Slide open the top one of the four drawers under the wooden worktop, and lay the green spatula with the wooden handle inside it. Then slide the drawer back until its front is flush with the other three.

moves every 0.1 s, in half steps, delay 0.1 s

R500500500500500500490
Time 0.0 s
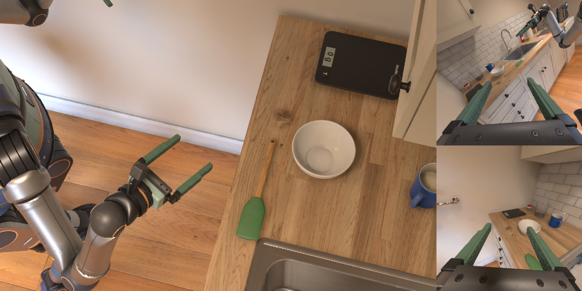C563 R492832418565523572574505432080e430886369 L449839524561521423423536448080e380887548

R507508508499502503500
R521522520495506509500
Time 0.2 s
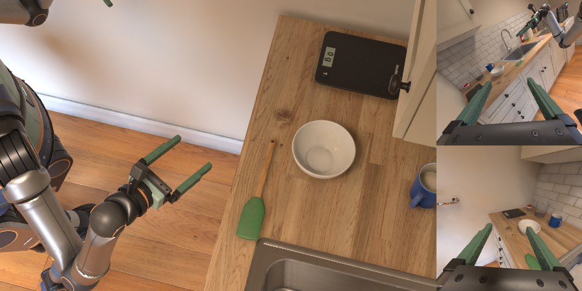C563 R492832418565523572573505432072e430886369 L449839524561521423423536448080e380887548

R535538534492510514500
R544548545490512519500
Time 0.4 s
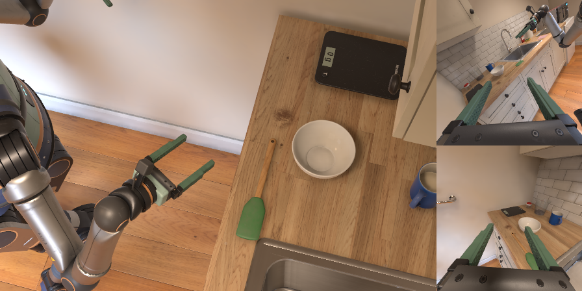C563 R495835420566527570571506430070e430885368 L449839524561521423423536448080e380887548

R546558557489516521500
R545564566490522523500
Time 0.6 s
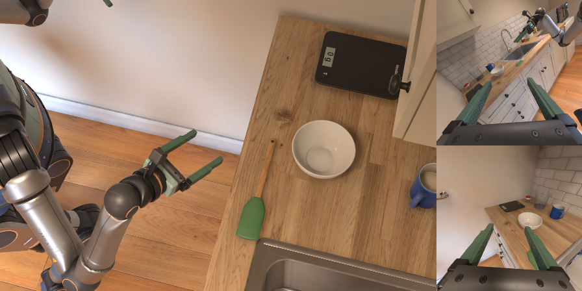C563 R500841426567535565567509426070e431883367 L449839524561521424423536448080e380887548

R537564572490524523500
R529560573489524521500e552446497
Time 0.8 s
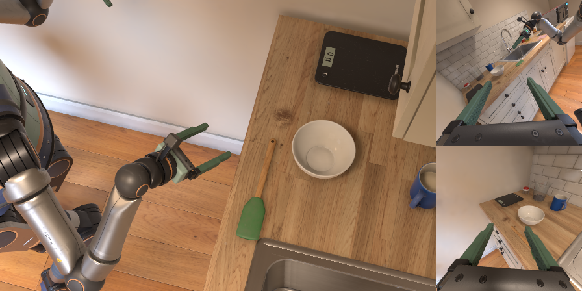C563 R504848434569544558560511421070e433879365 L449839524561521424423536448080e380887548

R521556569493524520500e558452511
R514554563495526519500e559468530
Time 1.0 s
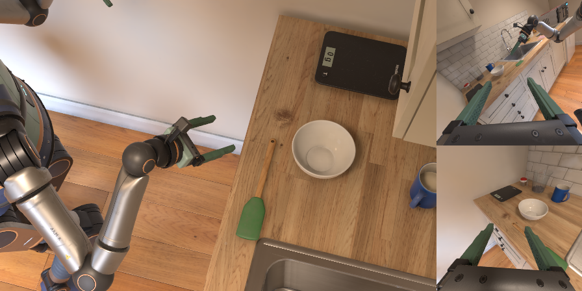C563 R507855441570552550552512415070e439873364 L449839524561521424423536448080e380887548

R506554564494528517500e565490561
R501556573496530517500e563518594
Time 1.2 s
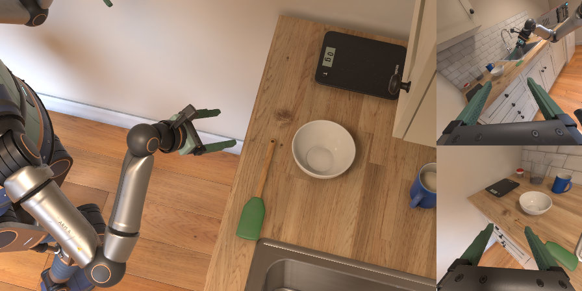C563 R508861448570557542542514410070e445869367 L449839524561521424423536448080e380887548

R494558578496530517500e555528612
R487560581496530517500e548512606
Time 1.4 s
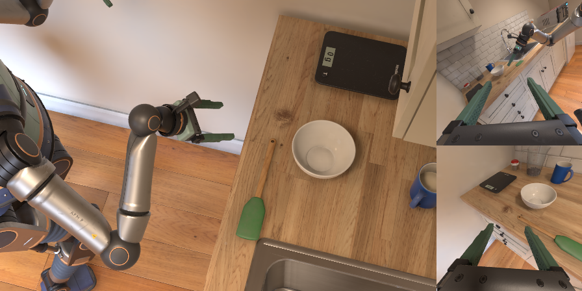C563 R508867456571562532530515406070e452871377 L449839524561521424423536448080e380887548

R482562580497532514500e544494595
R479564579496532512500e538486590
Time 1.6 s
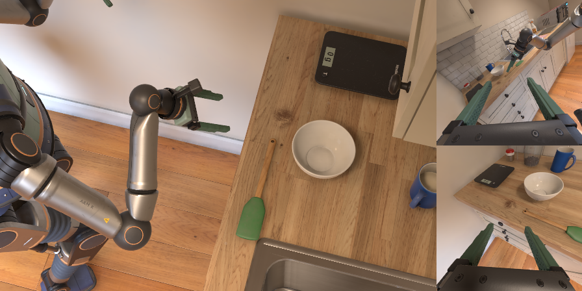C563 R507873465570567523518515403070e457873389 L449839524561521424423536448080e380887548

R480568575496530512500e529484585
R484574569497530510500e521482582
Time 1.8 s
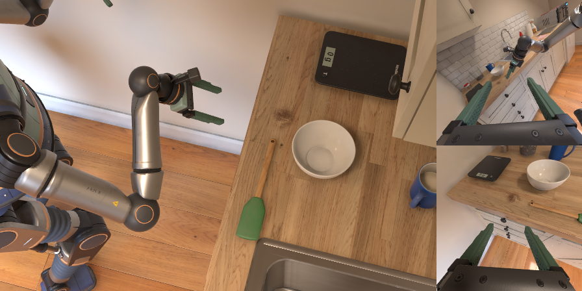C563 R505880473570570513505513401070e462871399 L449839524561521424423536448080e380887548

R496584562497528510500e514482570
R513590551497522508500e510482558
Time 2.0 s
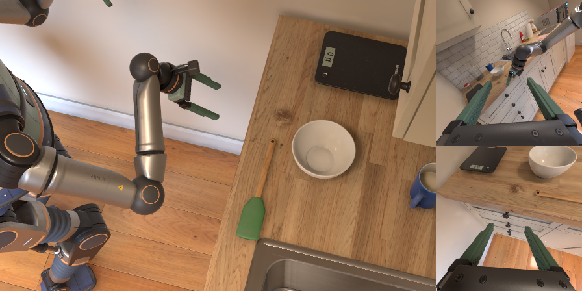C563 R503888480568573504494512401070e464869408 L449839524561521424423536448080e380887548

R531590535498514505500e509478539
R547588520498508505500e511474523
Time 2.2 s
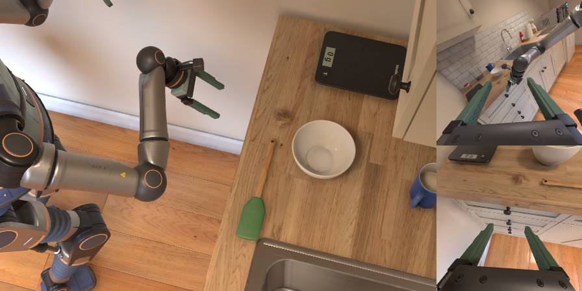C563 R507900486567574497484510402070e466866417 L449839524561521424423536448080e380887548

R555578509e509476512
R556566500500498504500e504490505
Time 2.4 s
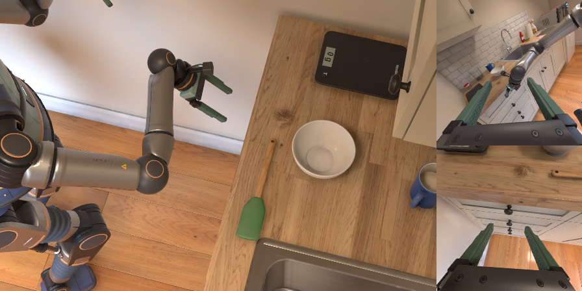C563 R511907487566575495483509402070e466864418 L449839524561521424423536448080e380887548

R545548495499496503500
R533534496499496503500
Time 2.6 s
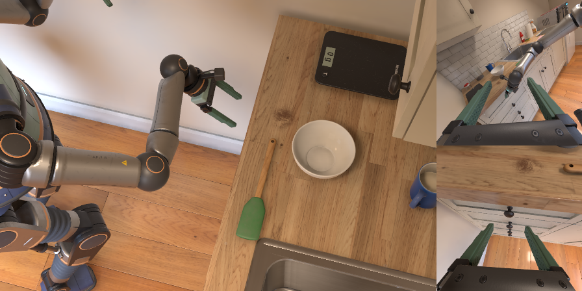C563 R518914487565576495483508402070e467863420 L449839524561521424423536448080e380887548

R520520496
R510510498
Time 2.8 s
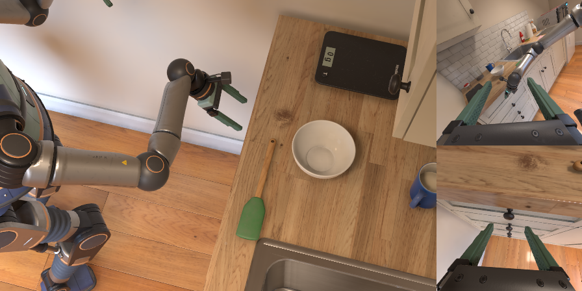C563 R520916487565576495484507402070e467864420 L449839524561521424423536448080e380887548

R504504499
hold
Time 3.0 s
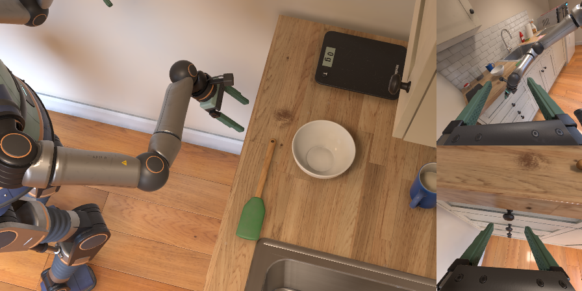C563 R521917486564576495484508402070e466864420 L449839524561521423423536448080e380887548

hold
R500500500500498500484
R511508500500500500500
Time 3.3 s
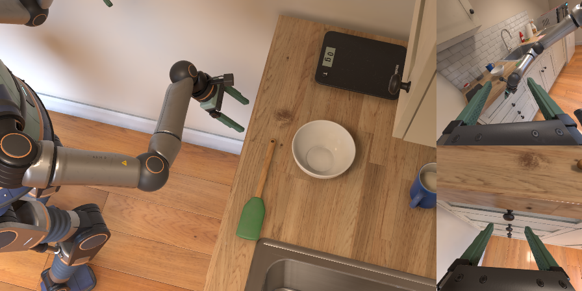C563 R521917486564576496484508402070e466864420 L449839524561521423423536448080e380887548

R527520498498502501500
R540532499496502501500
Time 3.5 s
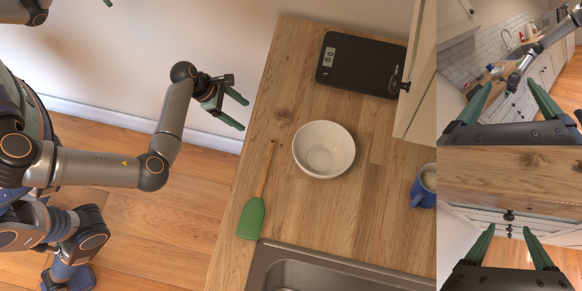C563 R522918486564576496485508401058e466864420 L449839524561521423423536448080e380887548

R546538497
R540536497498500501500
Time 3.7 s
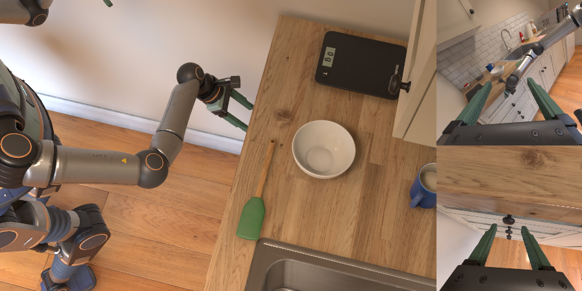C563 R526921486564577494484506402054e466865423 L449839524561521423423536448080e380887548

R531530496498500501460
R519518499500500500460
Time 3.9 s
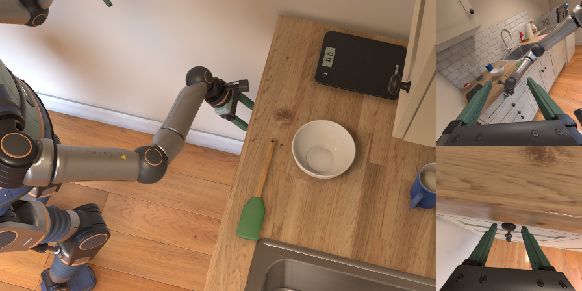C563 R531925486564577493483505402054e465866426 L449839524561521424423536448080e380887548

R507508502500500500460
R502502499499500498460
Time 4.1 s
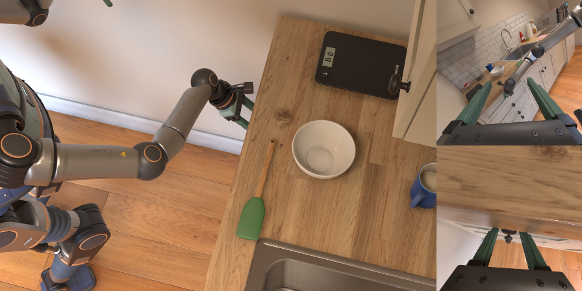C563 R533928486563577493483505402036e464866428 L449839524561521424423536448080e380887548

R500500500
R500500500500500500500
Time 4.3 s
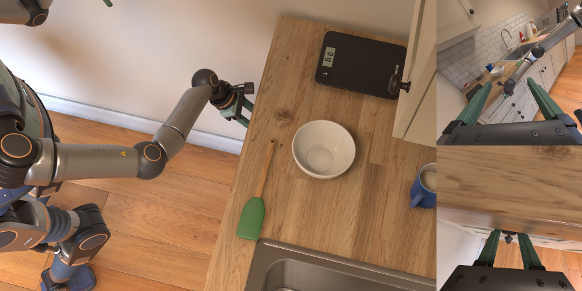C563 R534928486564577493483505402035e464866428 L449839524561521423423536448080e380887548

hold
R490500502
R476500505
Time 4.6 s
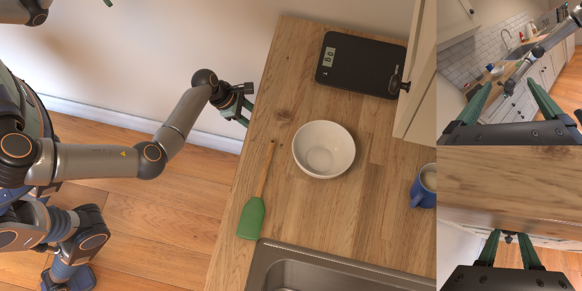C563 R534928486564577493483505402035e464866428 L449839524561521423423536448080e380887548

R453500512
R426500520
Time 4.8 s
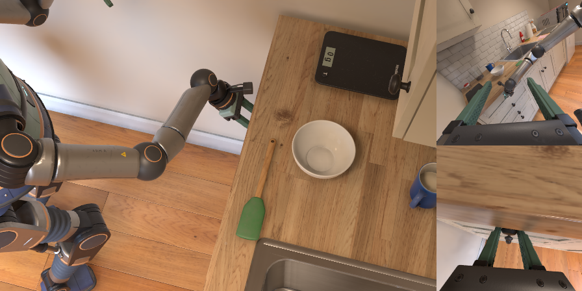C563 R533928486564576493483505402035e464866427 L449839524561521423422536448080e380887548

R401500526
R393500529
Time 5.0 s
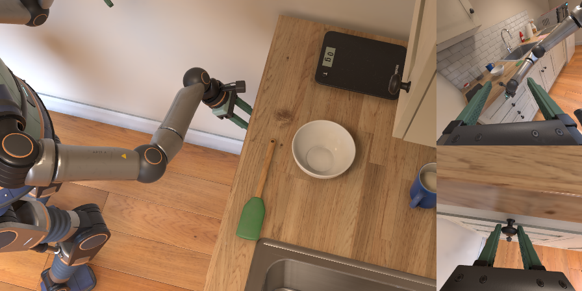C563 R526928488564576493483505402035e464867426 L449839524561521423422536448080e380887548

R391500530
R388500531
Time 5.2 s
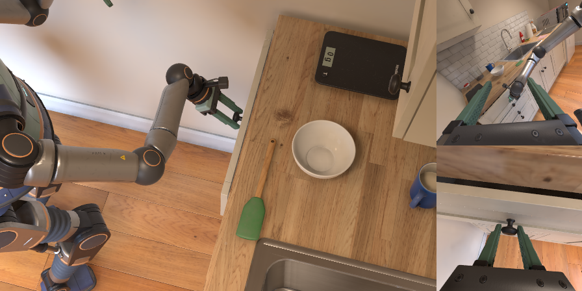C563 R512928491564576493483505402035e462870426 L449839524561521423422536448080e380887548

R386500532
R384500533
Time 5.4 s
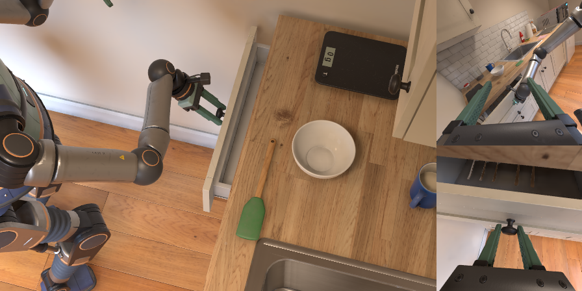C563 R504928493564576493482505402035e462871427 L449839524561521423422536448080e380887548

R386500532
R386500532
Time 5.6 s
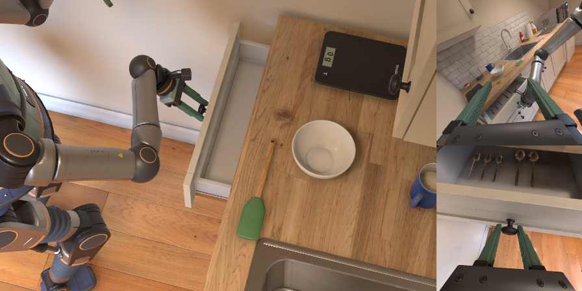C563 R492928496564576492482505402035e460874430 L449839524561521423422536448080e380887548

R386500532
R386500532
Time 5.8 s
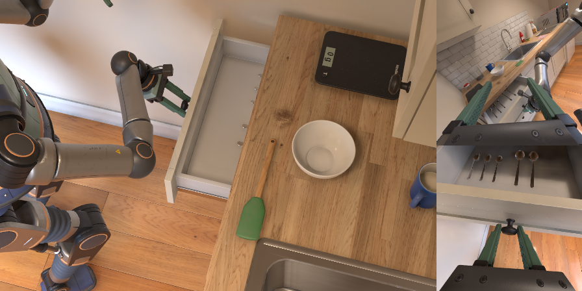C563 R480928499564576492482505402035e457876434 L449839524561521423422536448080e380887548

R396500530
R409500525
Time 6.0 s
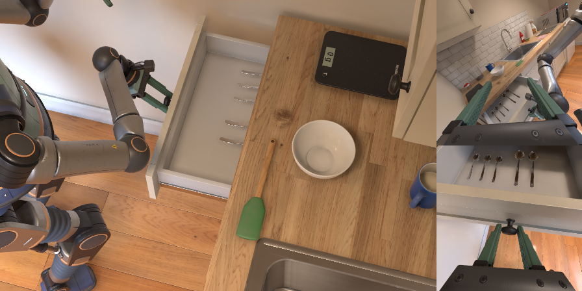C563 R468928502564576492482505402035e453879439 L449839524561521423422536448080e380887548

R431500521500498500500
R448500516500498500519
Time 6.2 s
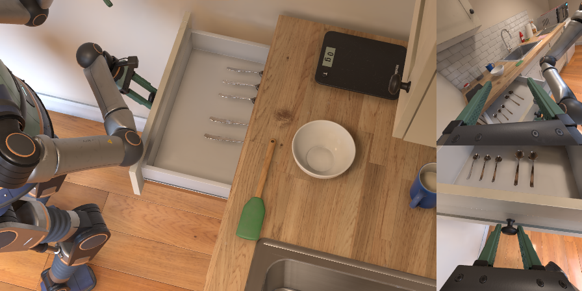C563 R459928505564576492482505402035e449881444 L449839524561521423422536448080e380887548

R469500510
R487500505
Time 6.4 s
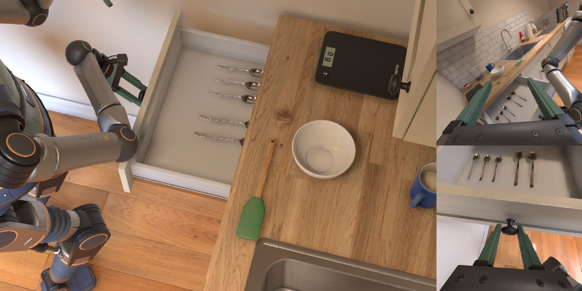C563 R453928506564576492482505402036e446882447 L449839524561521423423536448080e380887548

R498500501
hold
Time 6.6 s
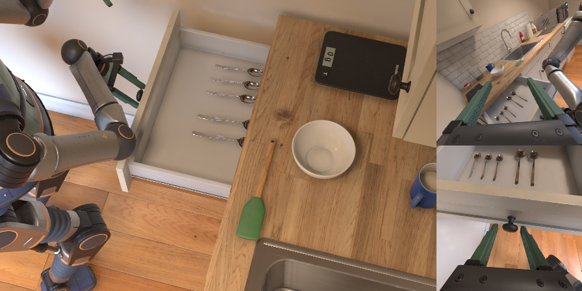C563 R451928507564576492482505402053e445882447 L449839524561521423423536448080e380887548

hold
R496490501e511482506
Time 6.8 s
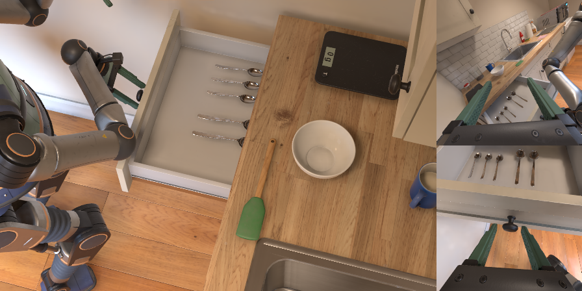C563 R451928507564576492482505402054e445882447 L449839524561521423423536448080e380887548

R491478504501498502500e521464515
R487456511501494504500e530446521
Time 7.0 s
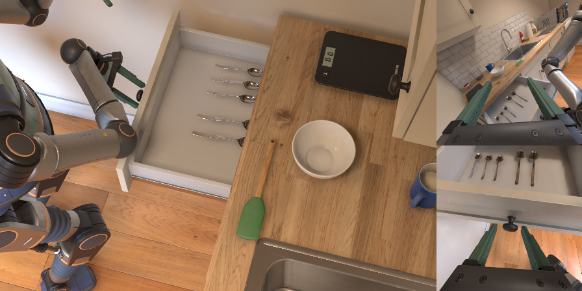C563 R450926507564576493483505402054e446881448 L449839524561521423423536448080e380887548

R486436518502486506492e535432523
R490420530503476507500e540414521
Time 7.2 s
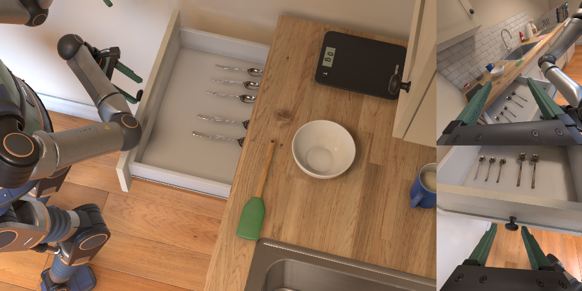C563 R449921508563577495486506401053e449875450 L449839524561521423423536448080e380887548

R501418534504470509500e545400510
R517422526502466510500e549396489
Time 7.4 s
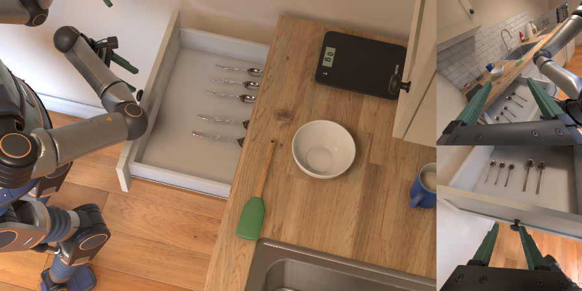C563 R448912512561579503496506400046e453866453 L449839524561521423423536448080e380887548

R530430510501464508500e550400468
R544438491500464504500e550414442
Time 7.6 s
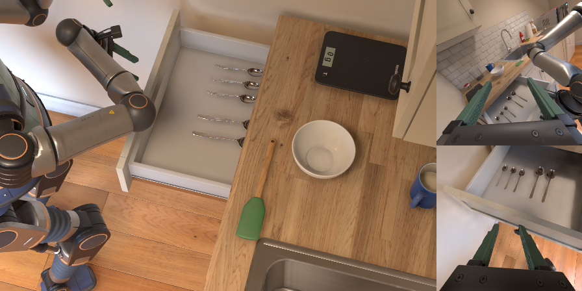C563 R450904514558581511509507401046e458855452 L449839524561521423423536448080e380887548

R557442475497464503500e548434419
R567446463496462501500
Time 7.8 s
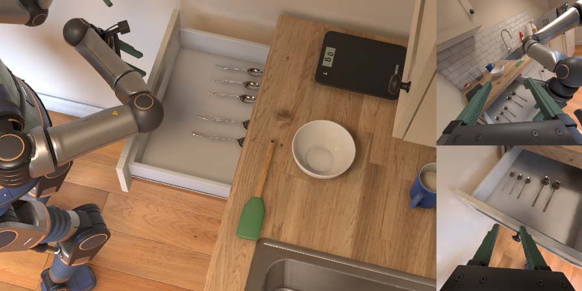C563 R455897512555582518522506403046e464845446 L449839524561521423423536448080e380886548

R572450454497462499500
R574456447499464498500
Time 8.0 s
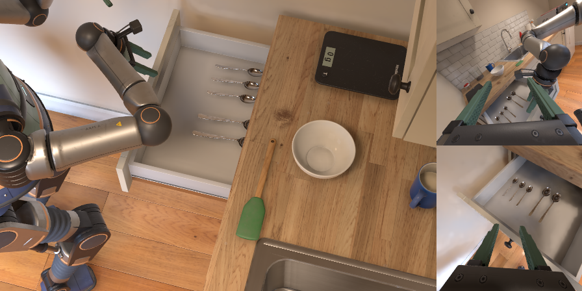C563 R463892508551582524536505407046e469840435 L449839524561521423423536448080e380887548

R576458442499466496500e513486375
R577462438498466494500
